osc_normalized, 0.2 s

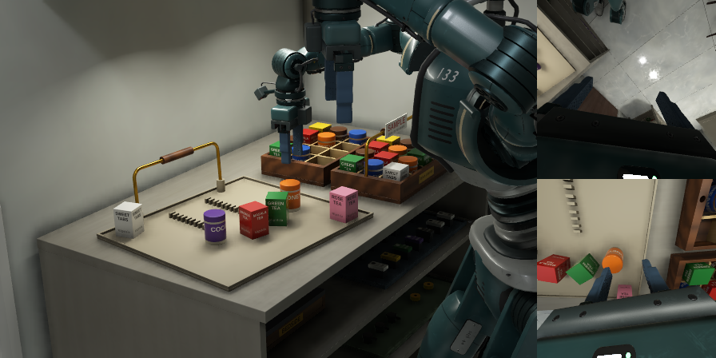R 341 -432 126, -1 0 -100, -50 -86 0, 53. L 334 269 437, 0 0 -100, 0 100 0, 110. Base. Camera 505 1489 776, -5 -94 -35, -100 7 -3

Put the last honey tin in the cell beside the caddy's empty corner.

[0.029, 0.140, -0.083, -0.003, -0.014, 0.027, 0.03, 0.000, 0.000, 0.000, 0.000, 0.000, 0.000, -1.00, 0.000, 0.000, 0.000]
